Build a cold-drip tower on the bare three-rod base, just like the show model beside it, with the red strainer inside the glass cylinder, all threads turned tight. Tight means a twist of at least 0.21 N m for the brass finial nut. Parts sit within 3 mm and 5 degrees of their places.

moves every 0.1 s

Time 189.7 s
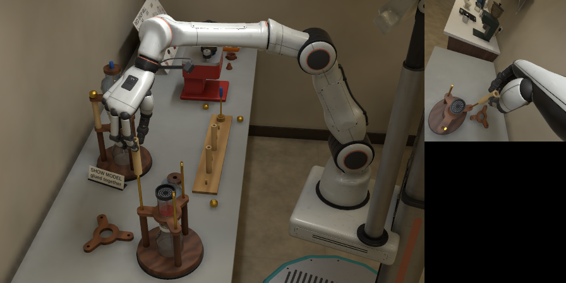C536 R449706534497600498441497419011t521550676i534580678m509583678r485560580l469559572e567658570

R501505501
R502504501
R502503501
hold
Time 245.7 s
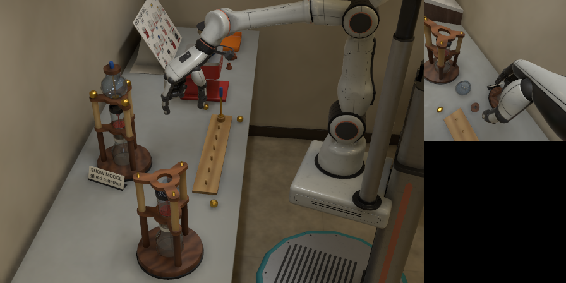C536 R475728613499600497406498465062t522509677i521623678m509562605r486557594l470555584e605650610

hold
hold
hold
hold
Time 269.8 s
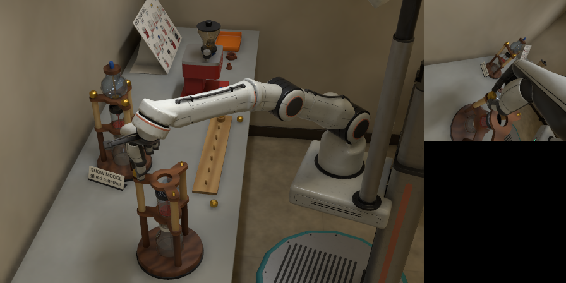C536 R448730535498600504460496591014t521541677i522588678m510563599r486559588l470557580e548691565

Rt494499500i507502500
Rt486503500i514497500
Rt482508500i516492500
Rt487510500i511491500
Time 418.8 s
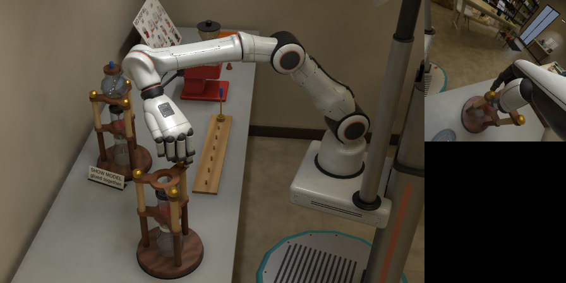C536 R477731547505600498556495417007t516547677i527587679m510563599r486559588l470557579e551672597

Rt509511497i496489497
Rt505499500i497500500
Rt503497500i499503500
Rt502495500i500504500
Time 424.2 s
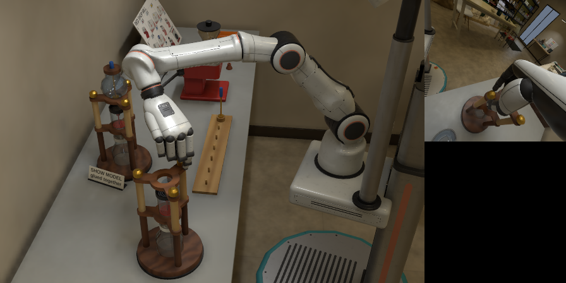C536 R477730547505600498556495417017t521539677i522594678m509562605r486556593l469557582e551672597

R503490502l500499502
R503491502
Rl501499501
hold
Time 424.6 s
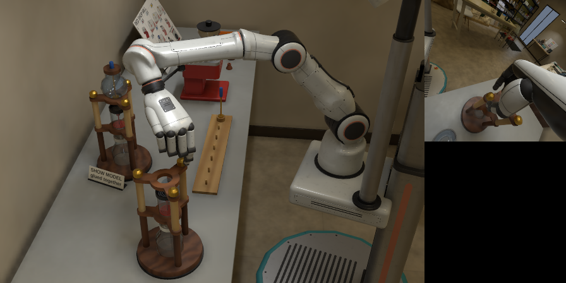C536 R477727548504600498556496417022t521536676i522596678m509562605r486557594l469556584e552671597

R502499500
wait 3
Rt500498501i499503501m500500501
Rt500488503i500515503m499501516
Rt500472503i501532503m498513545
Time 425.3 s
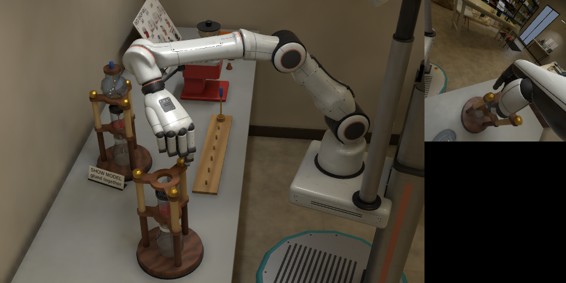C536 R477727548505600498556496417029t521531678i522603679m508561610r486557594l470556584e552671597

Rt500458499i507540499m498554564
Rt501467497i511532496m499582550
Rt500478496m502568522
Ri505508498
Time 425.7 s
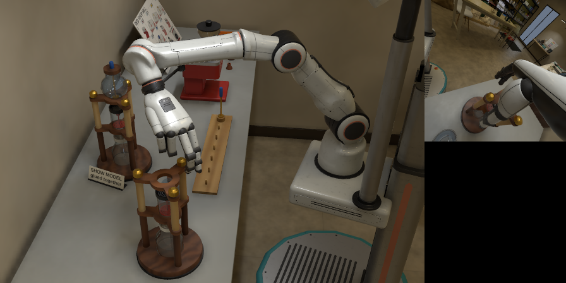C536 R477727548505600498556496417125t522491677i531644678m506630678r486557594l470556584e552671597

Rm502510500
Rm501503500
R502499501500500501500t500505501i500490501m500494499
R502499501501500502500t500511501i500484501m500489499
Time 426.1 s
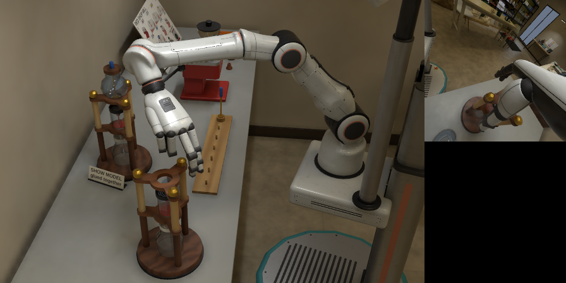C536 R477727548504600498556496417136t521486676i534645677m509647678r486557594l470556584e552671597

R502499500501500503500t500515501i500486501m500488500
R502499500501500503500t500512500i500488500m500488500
R502499501501499503500t500512500i500488500m500487500
Rt500512500i500489500m500488500
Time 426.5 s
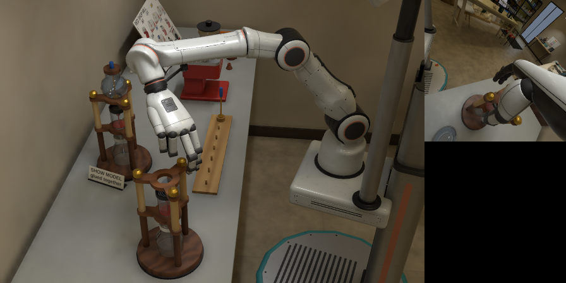C536 R477727548500600500556499417103t521504677i534626678m509629678r486557594l470556584e554669597

Rt500505500i500495500m500495500
R501499500t500504500i500497500m500495500
Rt500499500i500499500m500499500
Rt500504500i500498500m500498500r499501499l500500499
Rt500501500i500499500m500498500r499501500l500500501
Rt500502500i500499500m500499500l500500501
Rt500505500i500498500m500497500r500500498l500500499
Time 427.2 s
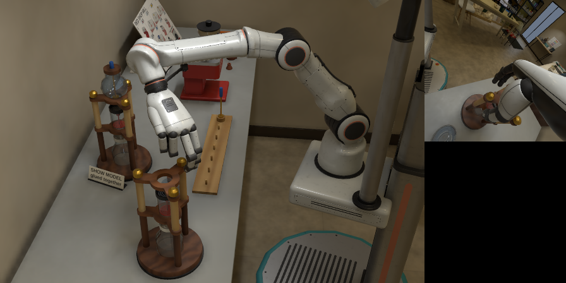C536 R477727548500600500556500417085t522513677i533618678m509620678r486557593l470556584e554669597

Rt500501500i500499500m500499500r501500500l501500500
Rt500505500i500497500m500497500r500500498l501500499
Ri500495500m500496500r500500501l500500501
Rt500509500i500490500m500490500
Rt500511500i500488500m500488500
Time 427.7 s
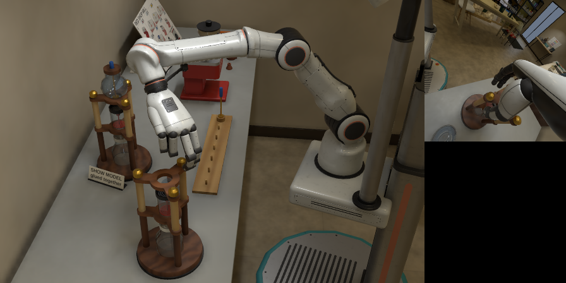C536 R477727548500600500556500417073t522519677i533612678m509614678r486557594l470556584e554669597

Rt500511500i500488500m500488500
Rt500510500i500494500m500488500
Rt500509500i500495500m500495500
Rt500503500i500496500m500495500
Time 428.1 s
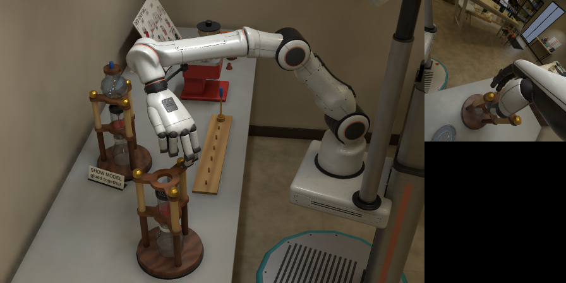C536 R477727548500600500556500417044t522534677i533599678m508599678r486557594l469556585e554669597

Rt500499500i500499500m501500500
Rt500503499i500498499m500497499r500500499l501500499
R502501501t500502500i500499500m500499500r499500500l501500500
R502504501t500502500i500498500r500500499
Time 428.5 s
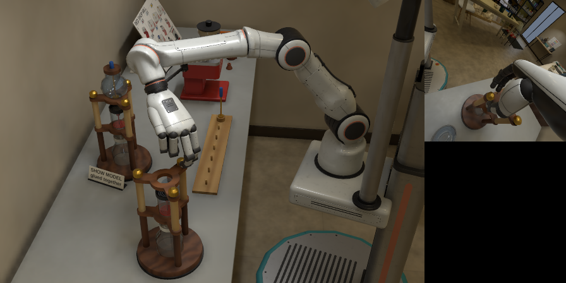C536 R478728548500600500556500417041t522535677i533597678m509597678r486557593l470556584e555669597

R501507500t500505499i500497500m500498500r500500497l500500498
R501508500t499500500i501500500m500500501r500500501l500500501
R502506501i500501500m500501500r500500501l500500501
R502502501m500501500
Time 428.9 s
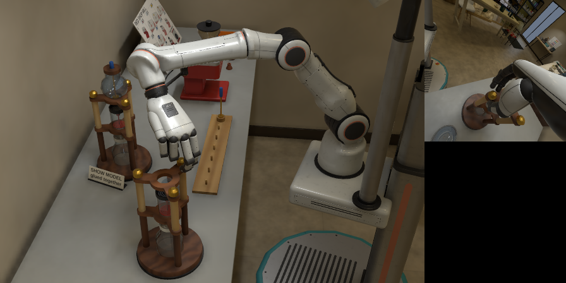C536 R477731548500600500556500417040t521536677i534597678m509597678r486557594l470556585e555669597

Rt500499500
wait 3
Rt500503500i500498500m500497500
Rt500505500i500496500m500495500
Ri500496500m500495500
Rt500504500i500496500m500495500
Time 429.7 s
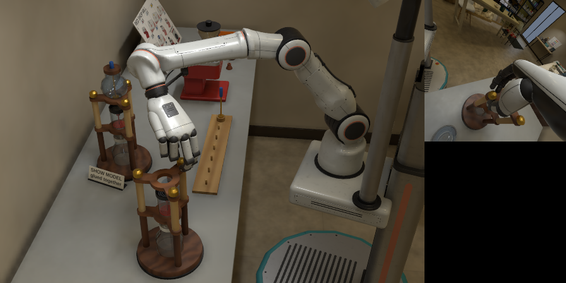C536 R477731548500600500556500417032t521540676i533593678m509593678r486557594l470556585e555669597

Rt500504500i500496500m500495500
Rt500504500i500496500m500495500
Rt500504500i500495500m500495500
Rt500504500i500495500m500495500
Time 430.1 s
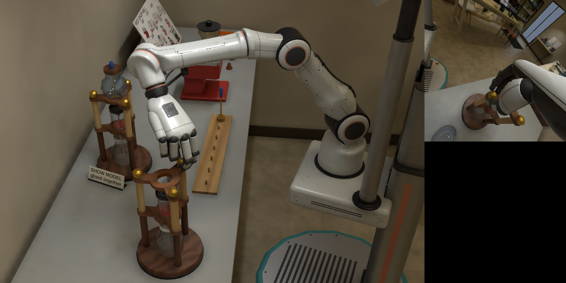C536 R477731548500600500556500417023t522544677i533588678m509587678r486557594l470556585e555669597

Rt500499500i500495500m500500499
Rt500501500i500499500m500499500
Rt501513496i499495498m500493497r500500498l501500498
Rt502525492i498490496m499488495r500500496l501500496
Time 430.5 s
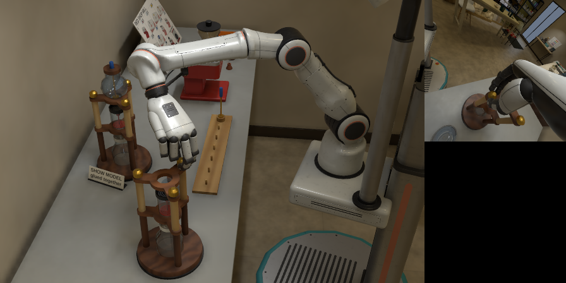C536 R478731548500600500556500417019t522545676i534585678m509586678r486557592l470556583e555669597

Rr500500496
Rr500500496l501501496
Rm500489496r500500496l501501496
Rr500501496
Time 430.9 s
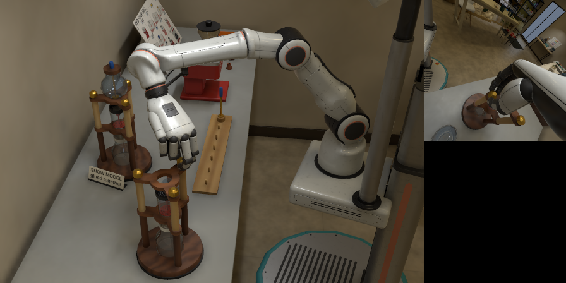C536 R477731548500600500556500417018t522546676i533585678m508585678r486557587l470557578e555669597

Rr500501496l500501497
Rr500501496l500501497
hold
Ri498490497r499501497l500501497
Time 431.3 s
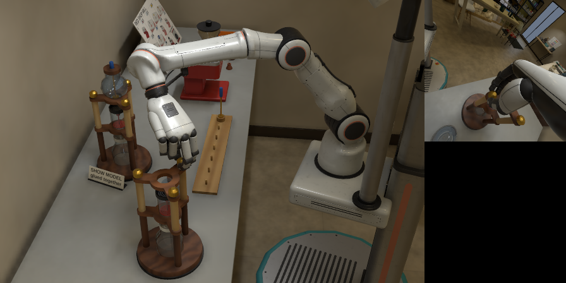C536 R477731548500600499556500417018t522546676i533585678m509585678r486558582l470558575e555669597

R502498500
Rt501524493m500488495r499502498l500501498
Rt501525492i498489496l500501499
Rr500502499
Rm499487494r500502499
R502498500500502500500t502527491i498488496
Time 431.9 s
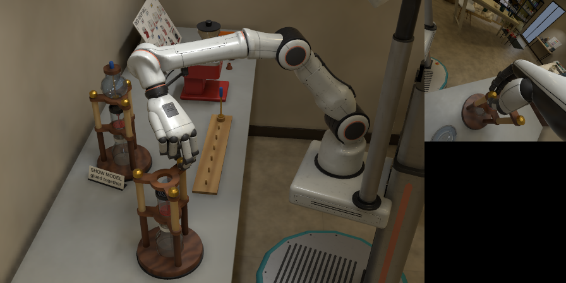C536 R478731548500600500556500417018t522546676i533585678m509585678r486561580l469560572e555669597

R502498500500505500500
R502498500500508500500t502528490m499486494
R502498500500513500500t502531488i498487495m499485493
R501498500499516500500
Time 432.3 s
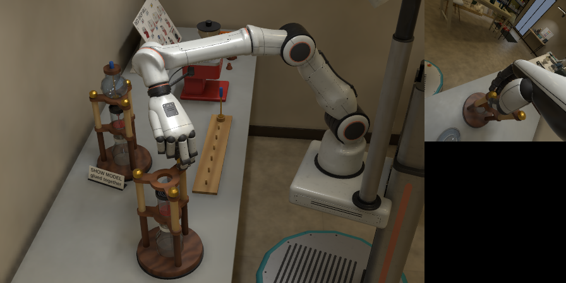C536 R478731548500600500546500411017t520546676i533584677m508585678r486561580l469560572e558666598

R501498500499517500500t505531489
R501497500500517501500m500486494
R501497500500517501500
R501497501500517501500
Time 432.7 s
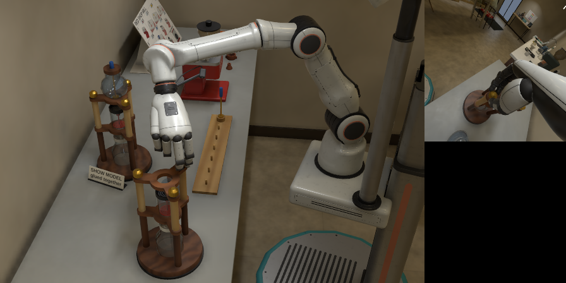C536 R478731548501600500519500402015t517547676i534583677m508584677r486561580l469560572e565662600

R501497501500517501500
R501497501500517501500t509530489
R501497501499517500500
R501497501500518500500
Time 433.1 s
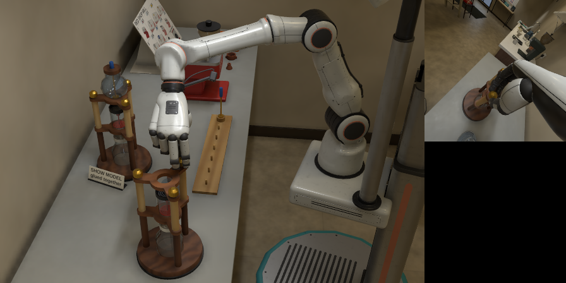C536 R478731548502600499494499400015t517547676i534583677m509585677r486561580l469560572e573658602

R501497501500517501500t511530489
R501497501500517501500
R501497501500517501500
R501497501500515501500
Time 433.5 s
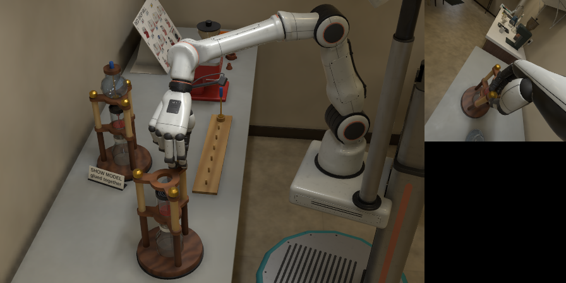C536 R478731548501600499470499405015t518547676i534583677m509585677r486561580l469560572e581655604

R501497501500510500500
R500497501500507500500t512530489i497487495m499485493
R500497501501506500500
R501497501501506501500
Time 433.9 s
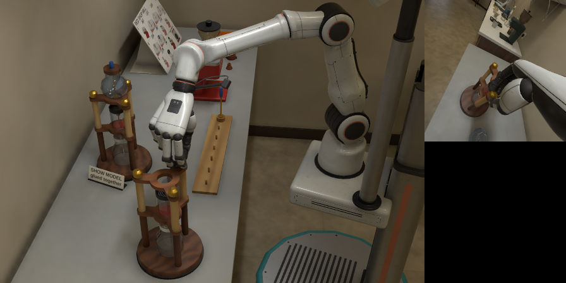C536 R478731548502600499460500408015t518548676i535583677m508584677r486561580l469560572e584654604

R501497501500506501500
R501496501500507500500
R500496501500507500500t513530489i496487495
R501497501500506500500
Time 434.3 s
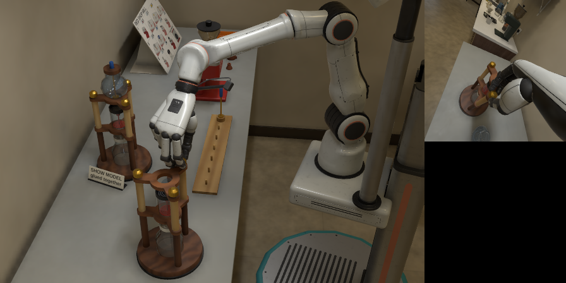C536 R478731548502600498452499412015t519548676i534584677m508584677r486561580l469560572e587653604

R501497501500506500500
R501497501501506500500
R501497501501507501500
R501499501500499500500t513531489i497486495
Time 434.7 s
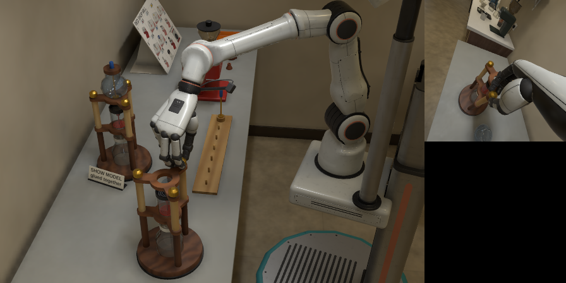C536 R478731548501600499446499416015t520548676i534583677m508585677r486561580l469560572e589652605

hold
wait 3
Rt506521493i497490497m500490496
Rt502506498i499497499m500497499
Rt500499500i500501500m500501500
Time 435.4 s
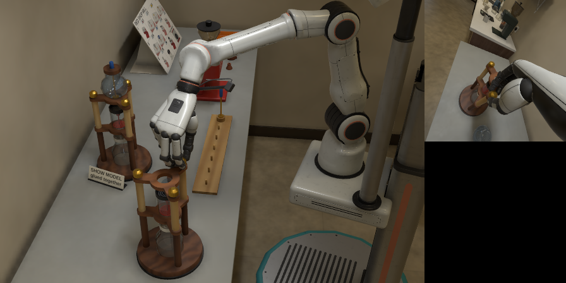C536 R478731548502600498449499414017t522546676i534584677m508585677r486561580l469560572e588653605

Rt500499500i500501500m500501500
Rt500499500i500502500m500502500
Rt500499500i500502500m500502500
Rt500494500i500507500m500506500r500499502l500499502
Rt500491500i500511500m501511500r500496505l501497504
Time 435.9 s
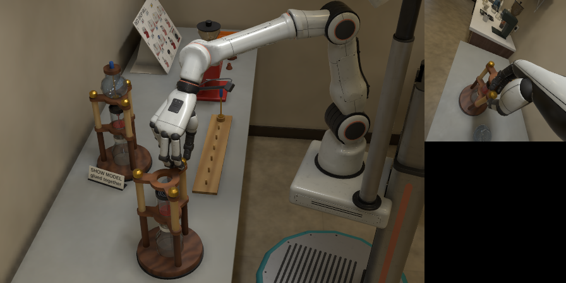C536 R478731548502600498449500414028t522541676i534590677m508590677r486560581l469559573e588653604

Rt500493500i499510500m501509500r500497509l501497508
Ri499504500r500499506l501499504
Rm501502501r500500503l500500502
Rr500500503l500500502
Rl500500504
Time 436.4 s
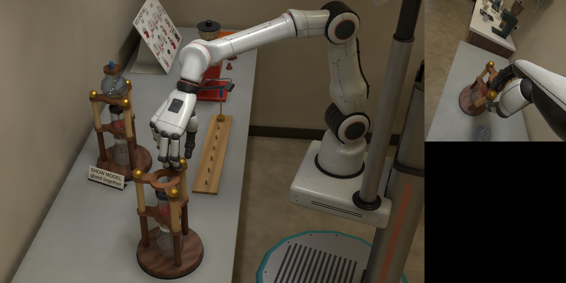C536 R478731548502600498449500414040t522536676i533597677m509597677r486557589l469556580e588653604

Rt500501500i500499501m500500501r500500503l501500502
Rr500500503l501500502
Rt500497500i500502500m500504501l501500502
Rr500500502l500499502
